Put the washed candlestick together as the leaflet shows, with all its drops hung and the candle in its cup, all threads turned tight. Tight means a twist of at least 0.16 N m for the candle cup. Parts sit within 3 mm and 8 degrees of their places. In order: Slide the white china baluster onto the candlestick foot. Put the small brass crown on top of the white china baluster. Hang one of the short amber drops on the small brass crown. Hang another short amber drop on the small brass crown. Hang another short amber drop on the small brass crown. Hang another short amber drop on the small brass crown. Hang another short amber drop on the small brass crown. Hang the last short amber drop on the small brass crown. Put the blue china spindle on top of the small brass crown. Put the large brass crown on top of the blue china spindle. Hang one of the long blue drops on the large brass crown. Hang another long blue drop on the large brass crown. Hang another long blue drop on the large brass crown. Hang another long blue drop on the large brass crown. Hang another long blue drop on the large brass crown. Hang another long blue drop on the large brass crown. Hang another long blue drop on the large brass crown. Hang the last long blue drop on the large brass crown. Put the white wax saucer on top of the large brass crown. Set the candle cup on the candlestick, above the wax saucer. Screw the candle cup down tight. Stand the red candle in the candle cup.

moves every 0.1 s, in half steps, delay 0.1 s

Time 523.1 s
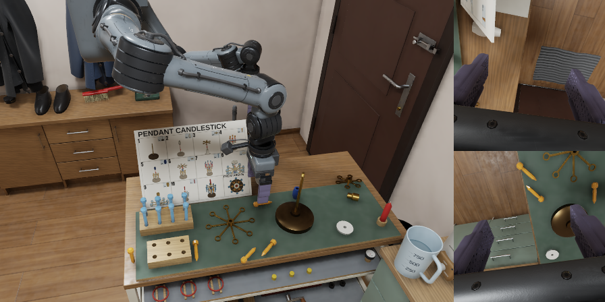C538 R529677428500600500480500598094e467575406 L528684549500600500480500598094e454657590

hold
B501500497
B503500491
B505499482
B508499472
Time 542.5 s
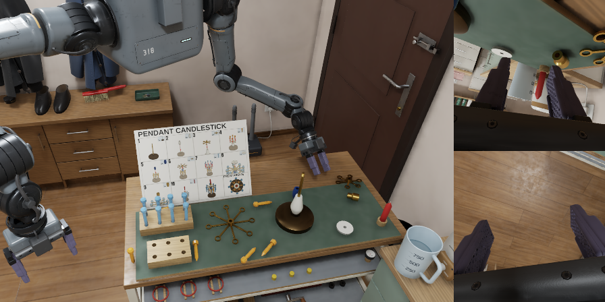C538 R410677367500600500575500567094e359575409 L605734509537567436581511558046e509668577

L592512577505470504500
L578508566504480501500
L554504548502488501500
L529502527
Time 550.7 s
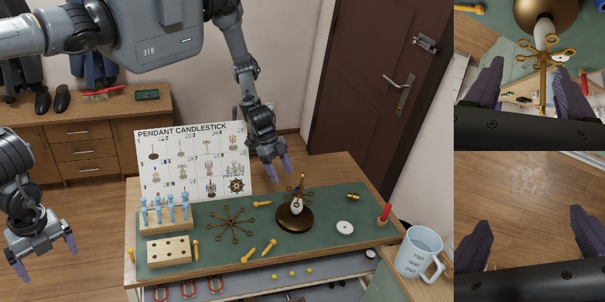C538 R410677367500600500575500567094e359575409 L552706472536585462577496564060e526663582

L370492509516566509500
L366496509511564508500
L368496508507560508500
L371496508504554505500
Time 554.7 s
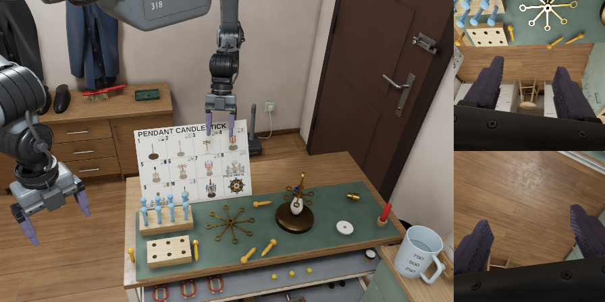C538 R428646369500600500571500571094e372544408 L505672484497591460600500494060e510634594

B520555543
B521558545
B521558546
B520556544
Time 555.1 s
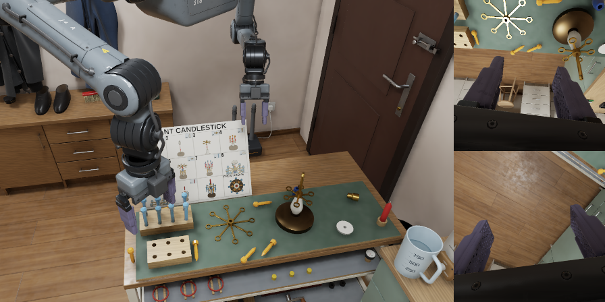C538 R474646378500600500561500580094e411544409 L534672502503591460600500507060e523634611

B518551540
B516543534
B513533527
B509522518
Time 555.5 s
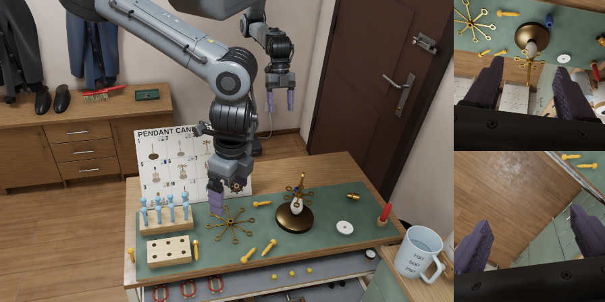C538 R512646391500600500551500586094e448544415 L557672521508591460598500519060e534634629

B504510509
hold
hold
hold
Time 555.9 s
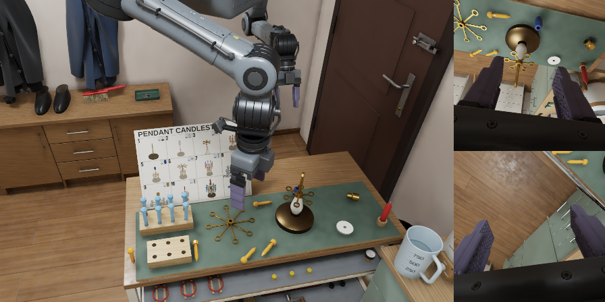C538 R519646393500600500549500587094e458544417 L561672525508591460598500521060e536634634

hold
hold
R502512484496492492460
R505526466491482486460
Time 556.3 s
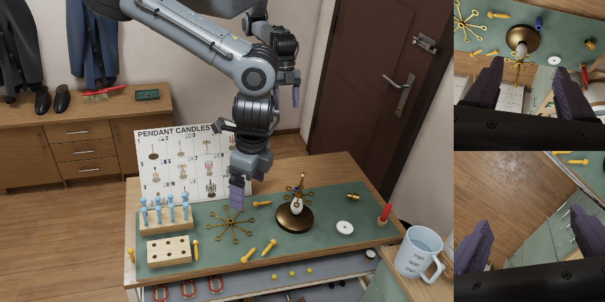C538 R519646393501600499548500588094e457544417 L561672525508591460598500521060e536634634

R504544448483474480460
R504562432474466475500
R498586433467462477460
R493602442464462485468e457598533
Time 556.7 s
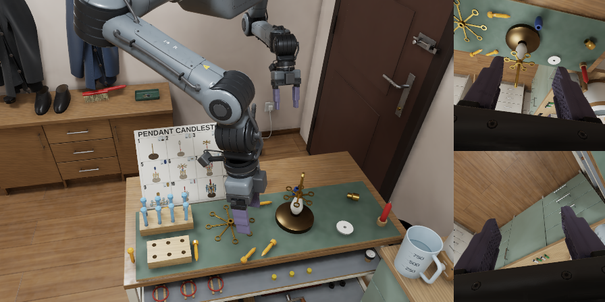C538 R520658381518597487528508596067e449557420 L561672525508591460598500521060e536634634

R493610462465466496500e475606533
R500618487469468504500e493606532
R505622514476470512500
R509622537483470520500
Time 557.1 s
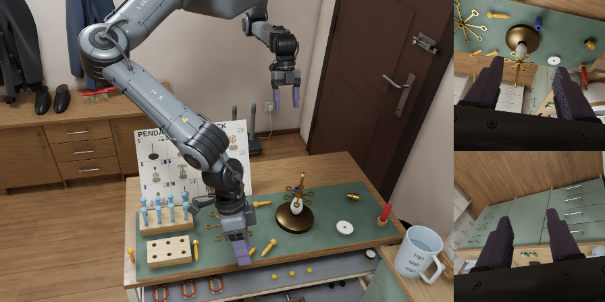C538 R519683375525592471502530595042e444579426 L561672525508591460598500521060e536634634

R519616557490470523500
R527608573496470522500
R536598585500470523500
R542588594506470522500
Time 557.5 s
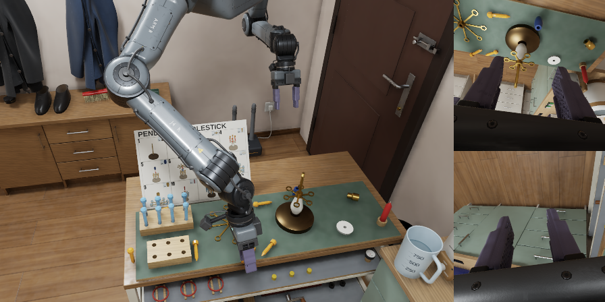C538 R523708388516594470475533591042e451599433 L561672525509591460598500521060e537634634

R548576602510468520500
R550566606513468520500
R555556609514468518500
R558548612516466515500
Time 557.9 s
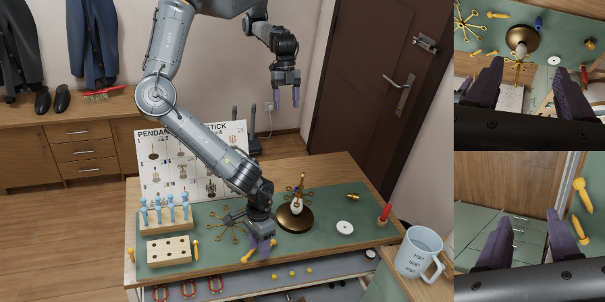C538 R534724411507598481449520584042e464613439 L561672525509591460598500521060e537634634

R558538612519466514500
R558528606518468513500
R546516585514474508500
R530510560511482506500
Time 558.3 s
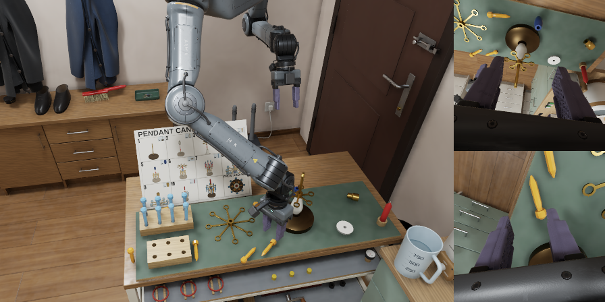C538 R547732435500600495428504570042e480621445 L562672525509591460598500521060e537634634

R515504529505490504500
hold
R500500500
hold
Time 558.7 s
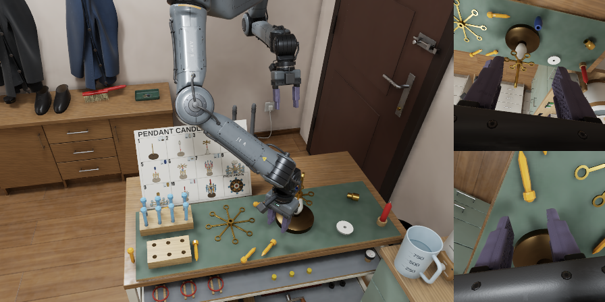C538 R550733440499600498424500565042e486623448 L561672525509591460598500521060e536634634

hold
hold
R498500499
hold
R498500499
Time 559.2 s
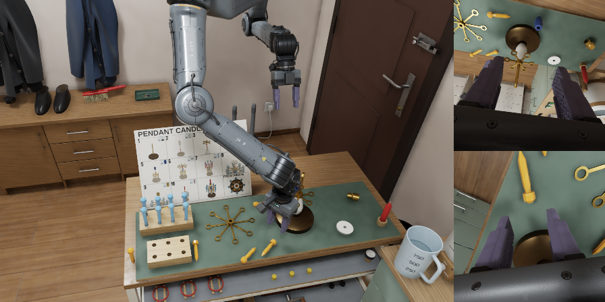C538 R550733440499600498424500565042e485623448 L561672525508591460598500521060e536634634

hold
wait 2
R500516500503500500500
R500536500504498498500
R502554501505498496500
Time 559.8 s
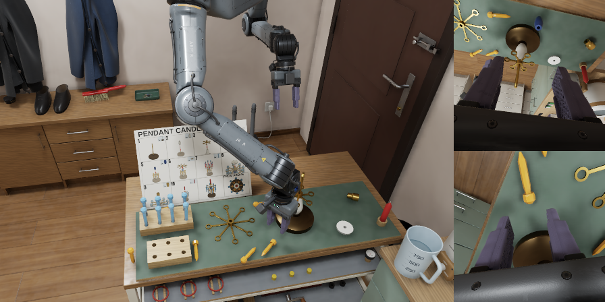C538 R550734440499600499424500565042e486624448 L561672525508591460598500521060e536634634

R500566503505498496500
R500560500
R500548500
R501536498
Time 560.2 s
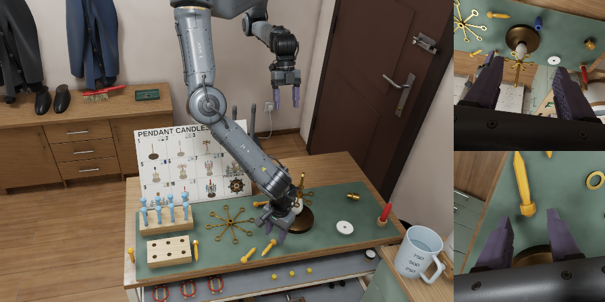C538 R550747440501600502423499564042e494626453 L561672525509591460598500521060e537634634

R502526501
R500512500
hold
R498500499500500500500
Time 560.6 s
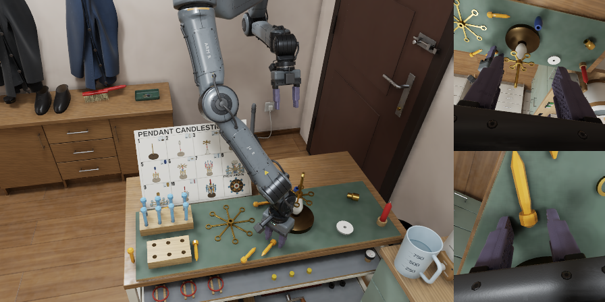C538 R550753440501600502423500564042e501627457 L561672525509591460598500521060e537634634

R500500500500500500468
hold
hold
hold
